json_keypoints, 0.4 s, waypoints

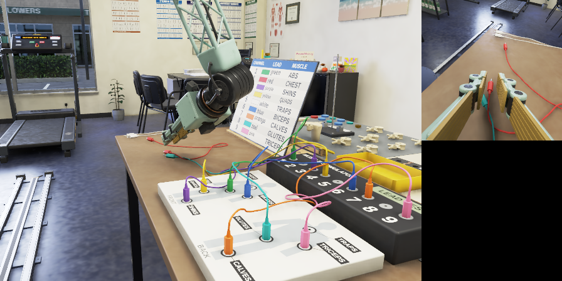R 707 -56 843, -26 79 -56, 95 32 0, 24. Base. Camera 454 -1122 1117, 33 91 -25, 94 -34 0
{"arm": {"points": [738.7, -150.3, 910.1, 686.4, -62.7, 843.4, 727.7, -48.8, 843.4]}, "base": [0.0, 0.0, 0.000]}

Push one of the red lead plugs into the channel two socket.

{"arm": {"points": [732.9, -142.8, 911.6, 684.0, -54.5, 843.1, 725.8, -42.1, 843.2]}, "base": [-0.2, -0.2, 0.000]}
